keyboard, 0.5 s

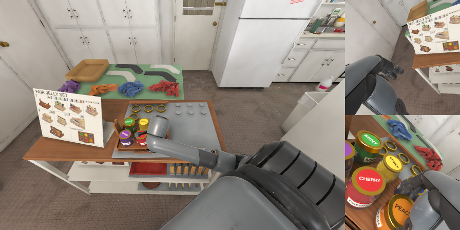R -86 578 416, 0 100 1, -17 -1 99, 61, tips 9 9 123, 27 84 125, 6 87 124, -13 42 57. L -554 249 -19, 0 100 0, 57 0 -82, 96, tips 17 13 122, 29 -106 123, 6 -107 125, -18 -107 121. Base. Head -35 46. Camera 693, 0 72 70, 100 0 0

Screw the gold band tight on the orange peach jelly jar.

R> r9 x13 thumb -11 -34 5 index 1 13 1 middle 0 16 3
